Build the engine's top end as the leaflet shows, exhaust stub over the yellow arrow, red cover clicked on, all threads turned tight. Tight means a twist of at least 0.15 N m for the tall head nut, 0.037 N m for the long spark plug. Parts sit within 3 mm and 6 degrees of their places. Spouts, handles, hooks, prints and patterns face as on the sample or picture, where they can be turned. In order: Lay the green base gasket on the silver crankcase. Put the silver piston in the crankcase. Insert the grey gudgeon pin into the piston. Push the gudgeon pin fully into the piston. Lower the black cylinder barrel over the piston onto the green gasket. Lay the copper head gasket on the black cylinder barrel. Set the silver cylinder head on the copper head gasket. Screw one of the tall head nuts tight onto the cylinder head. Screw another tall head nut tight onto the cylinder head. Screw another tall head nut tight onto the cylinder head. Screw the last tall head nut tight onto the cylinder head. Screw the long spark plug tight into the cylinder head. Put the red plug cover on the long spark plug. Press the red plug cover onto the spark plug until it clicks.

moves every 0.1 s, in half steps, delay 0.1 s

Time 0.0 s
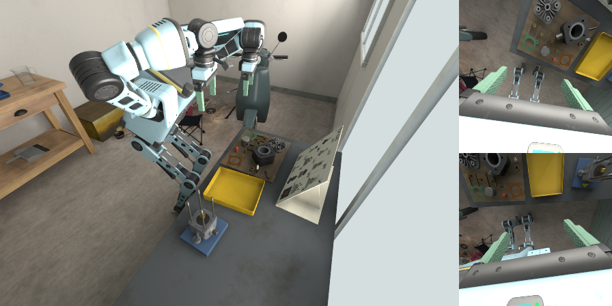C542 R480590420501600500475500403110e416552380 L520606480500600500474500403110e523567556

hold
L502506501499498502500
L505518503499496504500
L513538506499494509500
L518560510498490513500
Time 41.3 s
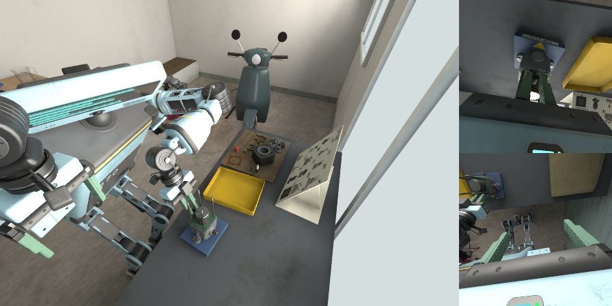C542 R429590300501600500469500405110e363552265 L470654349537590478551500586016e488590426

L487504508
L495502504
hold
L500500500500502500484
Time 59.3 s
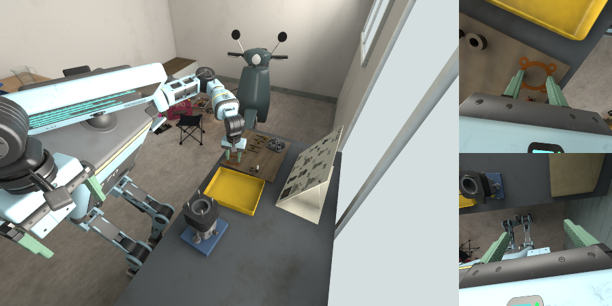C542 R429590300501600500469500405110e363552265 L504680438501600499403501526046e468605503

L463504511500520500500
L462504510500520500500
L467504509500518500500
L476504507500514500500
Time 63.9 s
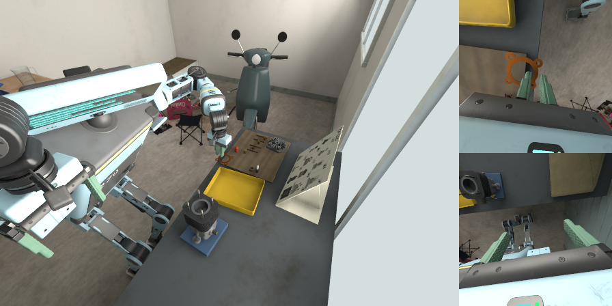C542 R429590300501600500469500405110e363553265 L488678444501600499415501553017e456607514

L500506500
L500512500
L500514500
L500512500500502500500
L500510500
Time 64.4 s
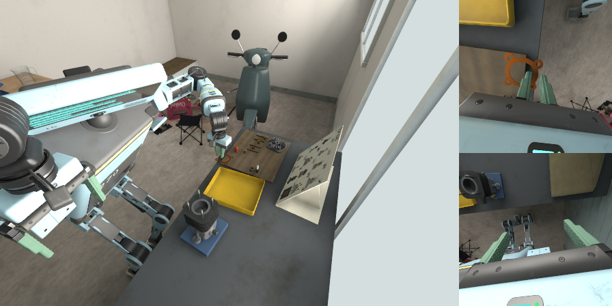C542 R429590300501600500469500405110e363553265 L488680444501600499415501553017e457608513

L500508500500500500500
L500506500
hold
hold
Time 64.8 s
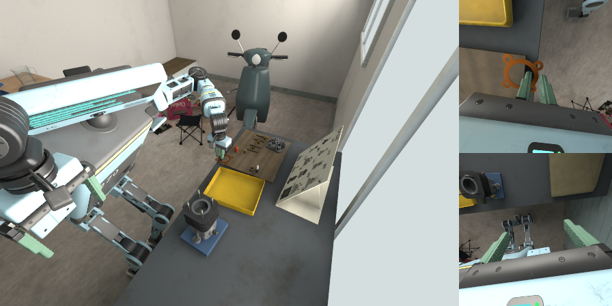C542 R429590300501600500469500405110e363553265 L488681444501600499415501553017e457608513

hold
L500500500500500500491
hold
hold
hold
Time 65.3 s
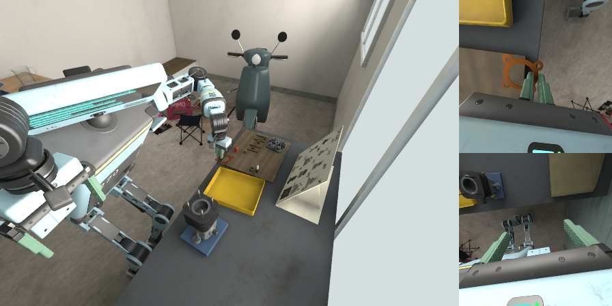C542 R429590300501600500469500405110e363553265 L488681444501600499415501553010e457608513

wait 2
L500486500
L498470499
L499448487
L498430472
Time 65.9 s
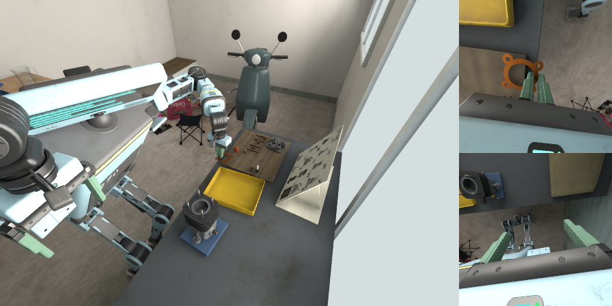C542 R429590300501600500469500405110e363553265 L488678444501600499415501553010e456608514

L496424446e537462467
L494430423e557452449
L493438411e564448435
L492444405500498500500
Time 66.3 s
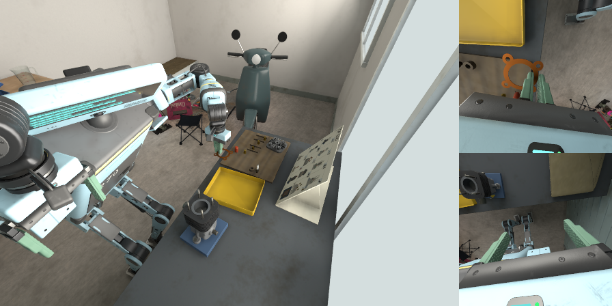C542 R429590300501600500469500405110e363553265 L487663434501600500415501553010e464600507

L491446404
L491444404
L491446404e543450413
L492446402e536450408
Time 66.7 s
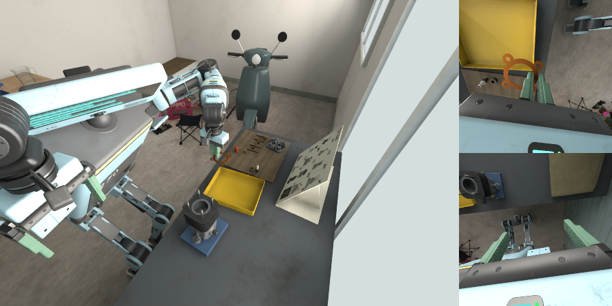C542 R429590300501600500469500405110e363553265 L485650411501600500415501552010e479587485

L492446405e529458408
L492446405e522460408
L491446404e514460405
L492446402500498500500e508462406
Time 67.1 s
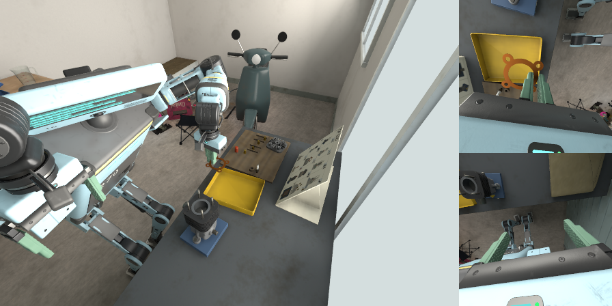C542 R429590300500600500469500405110e363553265 L483640393501600500415500552010e483580470

L491448404e502466405
L489452403e498472404
L484462399e493478401
L478476398e488484400
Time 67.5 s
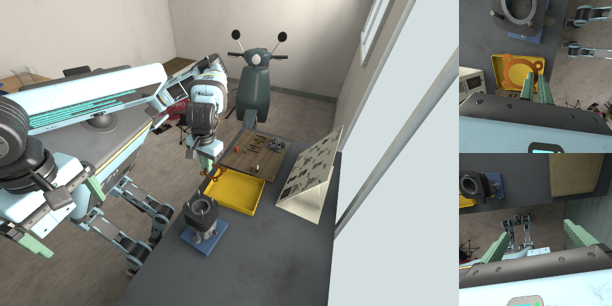C542 R429590300501600500469500405110e363553265 L481628372500600501414500551010e484573449

L471494405e485492408
L469508418e486500421
L473514443e490504444
L484512467
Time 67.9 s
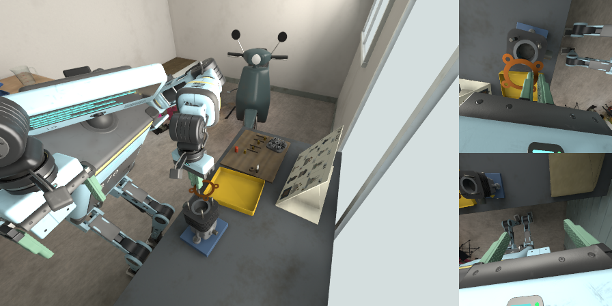C542 R429590300501600500469500405110e363553265 L475626351500600501414500552010e481571428

L493508485
L498502496497498501500
hold
L502500501
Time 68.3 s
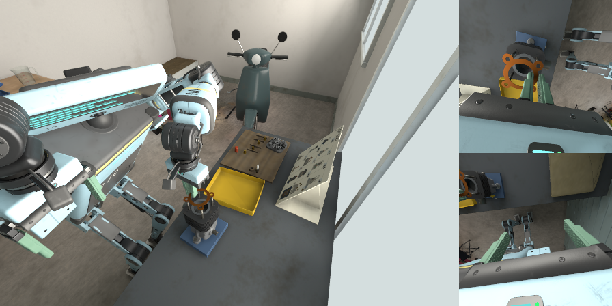C542 R429590300501600500469500405110e363553265 L472628347500600500414500551010e480572424

hold
L500508500
L502514501
L502516501
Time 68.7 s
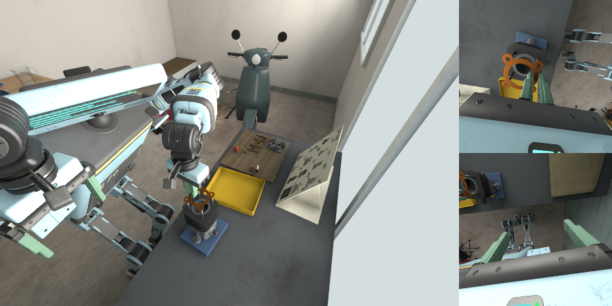C542 R429590300501600500469500405110e363553265 L472629347500600499414500551010e480572424

L500514500
L500514500
L500514500
L500520500
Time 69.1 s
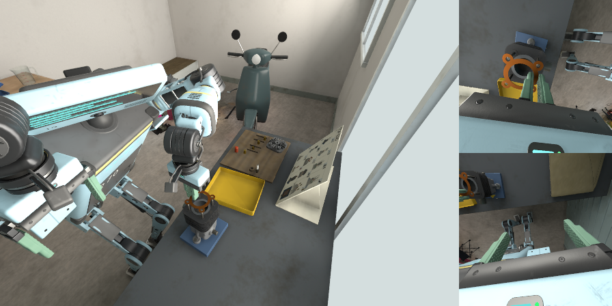C542 R429590300501600500469500405110e363553265 L473632347500600500414500551010e481574424

L500526500
L500528500
L500526500e502506497
L500520500
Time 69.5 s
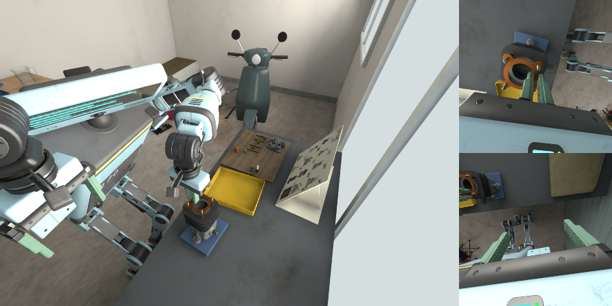C542 R429590300501600500469500405110e363553265 L473637347500600500414500551010e482576424

L500512500
hold
hold
L500500500
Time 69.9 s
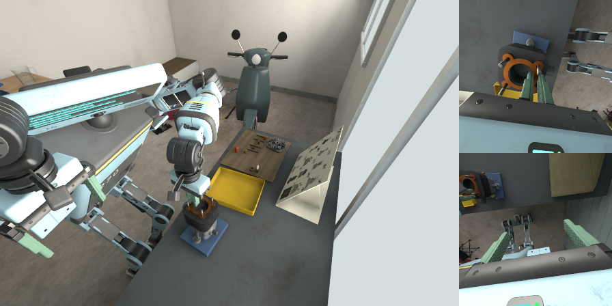C542 R429590300501600500469500405110e363553265 L473640347500600499414500551010e483577423

hold
hold
L500502500
L500504500500500500507
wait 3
L503502499
L503490499
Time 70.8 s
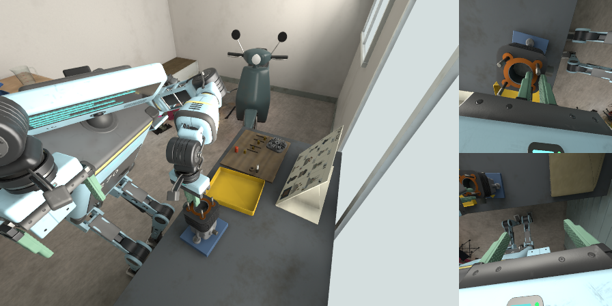C542 R429590300501600500469500405110e363553265 L472640347500600500414500551016e483577424

L504474498
L503446502
L512430511e488468514
L538440533500488500500e495472535
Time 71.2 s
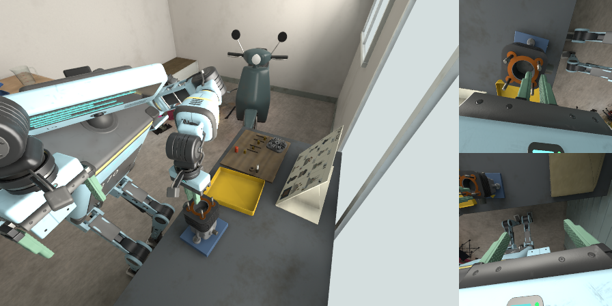C542 R429590300501600500469500405110e363553265 L473634347500600499414500551017e482575424

L564462556500476500500e505486557
L577486572500472500500e511498568
L580498579500472500540e512506574
L576508584503470499540e511512576
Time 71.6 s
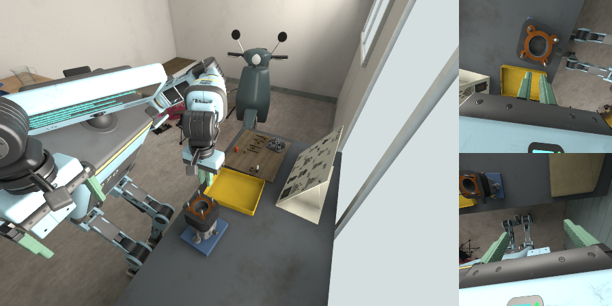C542 R429590300501600500469500405110e363553265 L485625358500600499408501538017e482571435

L572516586503470499540e508516573
L569524586500470500540e505518574
L567526587500470500540e503520574
L563530589500470500540e500522570
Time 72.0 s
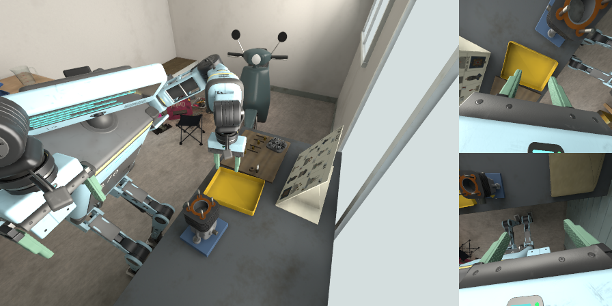C542 R429590300501600500469501405110e363553265 L500628376500600500401500517062e484574451

L562532591500472500527e498524567
L563534589500472500500e494522562
L561532588501470498500
L560532589501470498500
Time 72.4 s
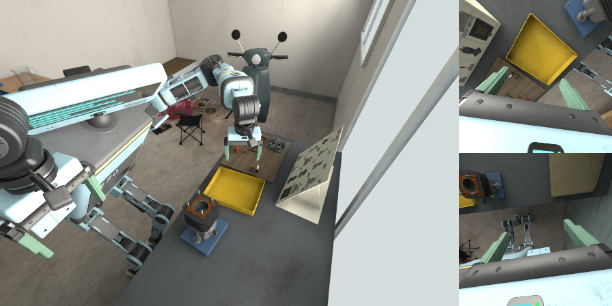C542 R429590300501600500469500405110e363553265 L514635395500600499400500495104e484579466

L562532591500472500500
L563534589500472500500e492522540
L561534588500472500500
L561532588500470500500
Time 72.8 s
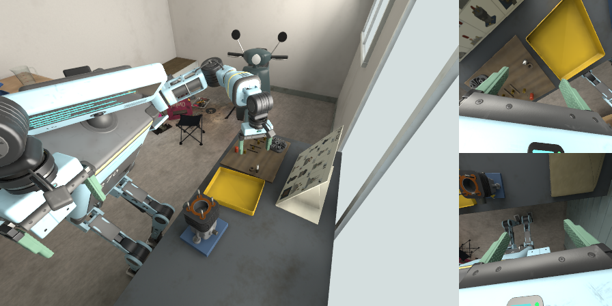C542 R429590300501600500469500405110e363553265 L529643416500600499404500471104e481586479

L562534591503470499500
L562532591503472499500e500522514
L561532588500472500500e500520510
L561532588498470499500e504522505
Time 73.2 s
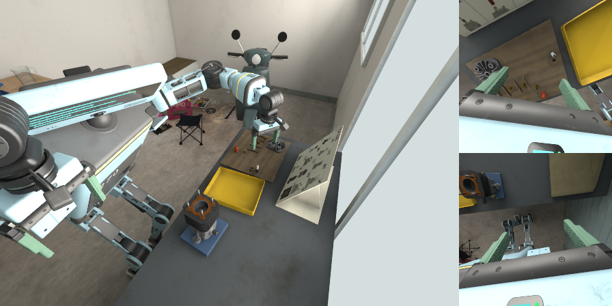C542 R429590300501600500469500405110e363553265 L541649433500600500411500453104e481590482

L561534588501470498500e508522496
L561536588501470498500e515526486
L559538584501468498500e517532478
L551542574501470498500e519532472
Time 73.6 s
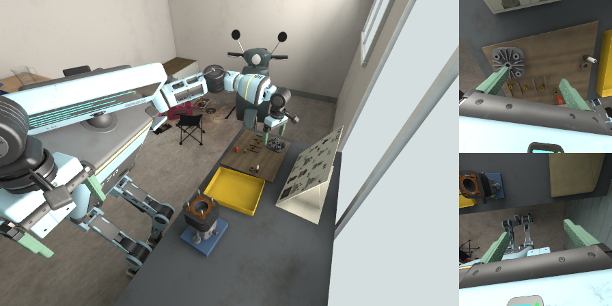C542 R429590300501600500469500405110e363553265 L554656453500600499424500435104e483596481

L543542558500476500500
L528538536500484500500
L513532516501490498500
L507518505
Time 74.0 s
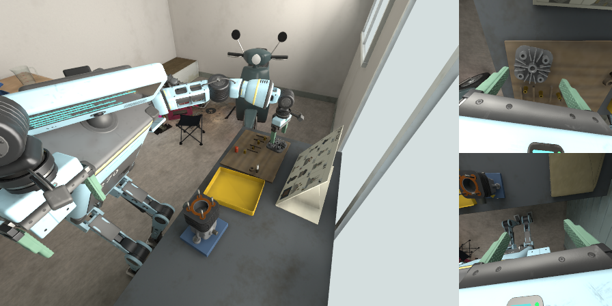C542 R429590300501600500469500405110e363553265 L563665466500600499437499422104e487603474

hold
L499500497500500500500
hold
L500500500
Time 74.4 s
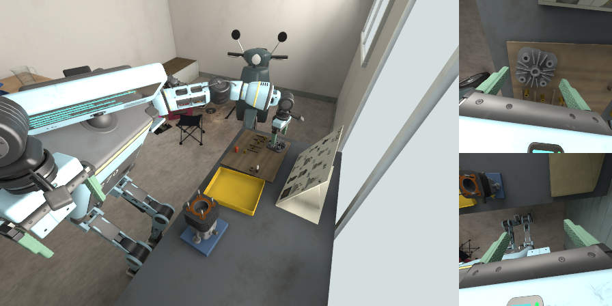C542 R429590300501600500469500405110e363553265 L564667466501600500439500421104e487605474

L499508502
L500518500
L500530500
L500538500
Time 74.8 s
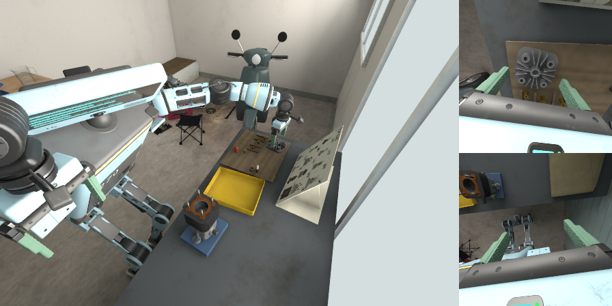C542 R429590300501600500469500405110e363553265 L564670466500600500439500421104e487606474

L500540500
L500536500
L500528500
L500518500
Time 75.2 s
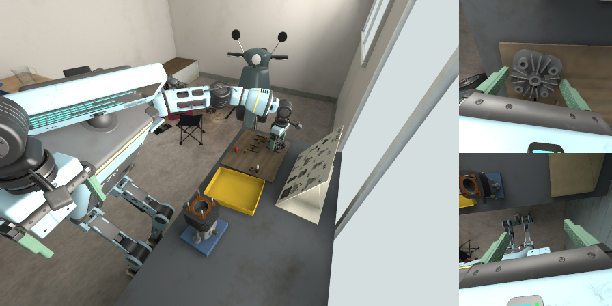C542 R429590300501600500469500405110e363553265 L564678466500600500439500421104e488610473

L500510500
hold
hold
L500498500500500500478
hold
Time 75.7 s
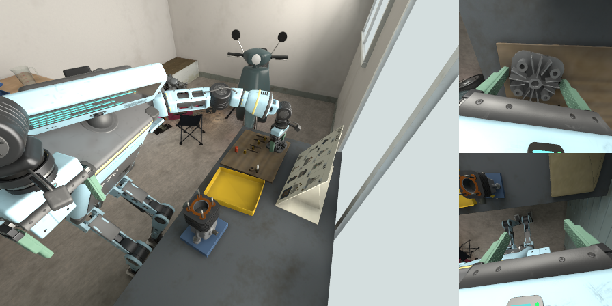C542 R429590300501600500469500405110e363553265 L564680466500600500439500421104e488611473

L500500500
hold
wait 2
L500488500
L498472499
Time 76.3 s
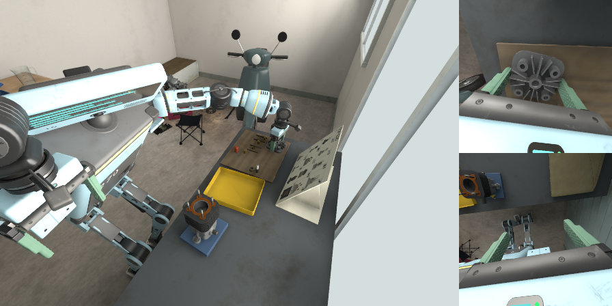C542 R429590300501600500469500405110e363553265 L564680466501600500439500421093e488611473

L493446488
L483426476e489450527
L466424450500498500500e481440535
L451438430e478450536
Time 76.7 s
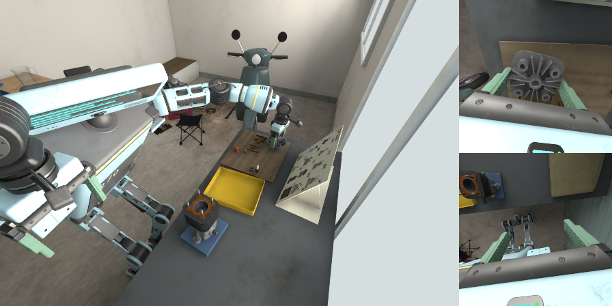C542 R429590300501600500469500405110e363552265 L561668463501600500439500421093e485602478

L444450418500498500500e482456526
L442456414
L440458413499496502500
L440460413
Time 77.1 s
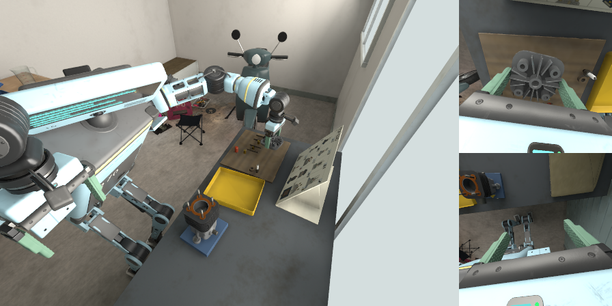C542 R429590300501600500469500405110e363552265 L549658445501600500440501420093e482594483

L440460413e496470492
L440460413500498500500e499466484
L440460413e501472481
L442458412e504472473
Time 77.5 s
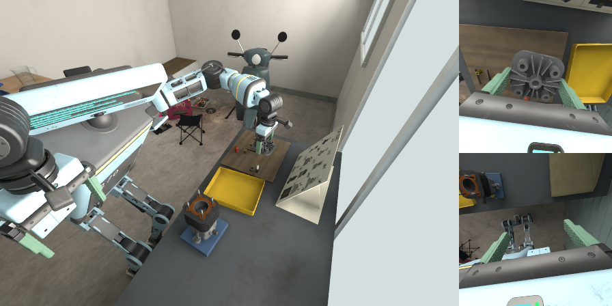C542 R429590300500600500469500405110e363553265 L536650427501600500442501418093e481588480

L442460414499498502500e505470467
L442458414e505470465
L440460413500498500500e505468457
L440462413500498500500e504466452
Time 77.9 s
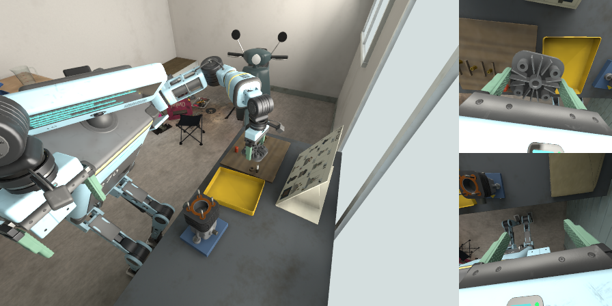C542 R429590300501600500469500405110e363552265 L525643411500600500443500418093e482583475

L442460414e505472450
L442458414500498500500e509486448
L442460414500498500500
L440462413499498502500
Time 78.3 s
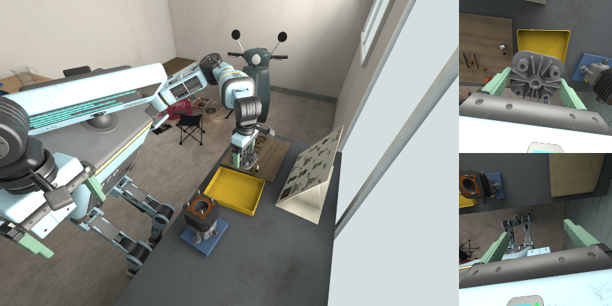C542 R429590300500600500469500405110e363553265 L511634390500600501445501417093e484577461

L442460414499498502500
L442460414500498500500
L443464413498498499500e499490427
L446470410498498499500e498494418
